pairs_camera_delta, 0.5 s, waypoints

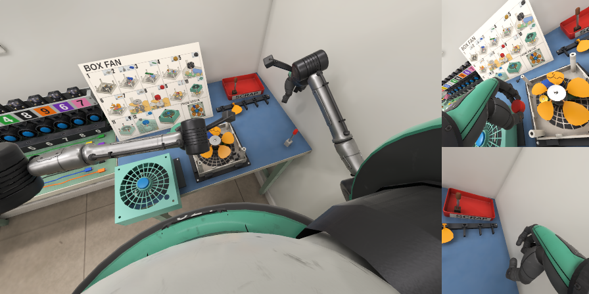R 243 -193 640, -1 49 87, 38 -80 46, 18, tips 17 24 106, 17 70 108, 6 44 74, -10 40 66, -21 39 59. L -99 -7 563, 1 49 87, 58 71 -41, 24, tips 14 -26 124, 24 -65 126, 6 -66 125, -10 -43 55, -22 -42 51. Base. Head -15 59. Camera 1421, 1 -50 -86

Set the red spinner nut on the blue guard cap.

R: position x=+1 y=+0 z=+0 grip=+1 thumb thumb_x=+0 thumb_y=+0 thumb_z=+0 index index_x=+0 index_y=-1 index_z=+1 middle middle_x=+0 middle_y=+0 middle_z=+0 ring ring_x=+0 ring_y=+0 ring_z=+0 little little_x=+1 little_y=+0 little_z=+0 | L: position x=-100 y=+65 z=-38 rotation rx=-0.3 ry=+20.0 rz=+35.4 grip=-15 thumb thumb_x=+1 thumb_y=-10 thumb_z=-2 index index_x=-1 index_y=+7 index_z=-2 middle middle_x=+0 middle_y=+4 middle_z=-1 ring ring_x=+0 ring_y=+0 ring_z=+0 little little_x=+1 little_y=+1 little_z=+1 | base forward=+0 left=+0 turn_left=+0.0
